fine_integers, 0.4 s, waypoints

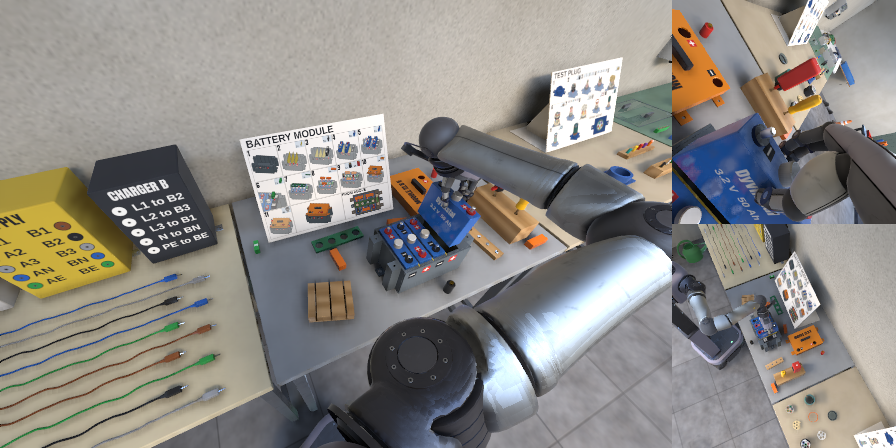R 197 -585 211, -14 8 -99, -39 -92 -2, 30, tips 13 16 104, 20 59 105, 5 59 105, -8 36 47. Base. Head -48 49. Camera 102 -64 642, 44 -49 -75, -75 -66 0
19715,-58497,21135,-30236,6170,2331,3008,1252,1640,10448,2018,5879,10519,500,5937,10541,-818,3591,4679,0,0,0,-8445,8466

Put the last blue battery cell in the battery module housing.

19652,-58404,20755,-30267,6231,2350,1531,1558,5122,9047,1785,4150,9936,441,4283,9884,-816,3595,4672,4,0,1,-8421,8453
